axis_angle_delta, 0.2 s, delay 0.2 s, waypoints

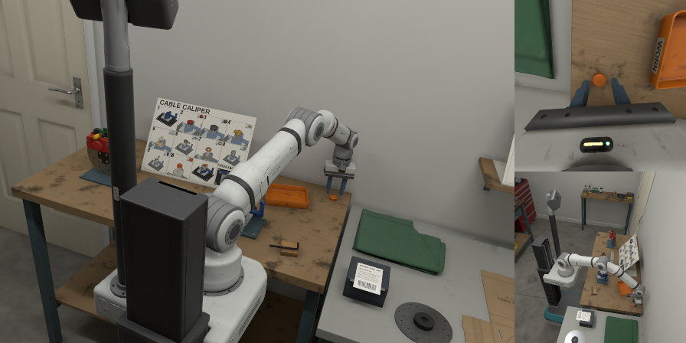R 764 -152 40, 0 0 -100, -35 94 0, 42. Base. Camera -681 -376 852, 82 32 -47, 41 -91 10

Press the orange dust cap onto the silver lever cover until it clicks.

position: 0.3 -0.1 -1.8
base: 0.0 0.0 0.0
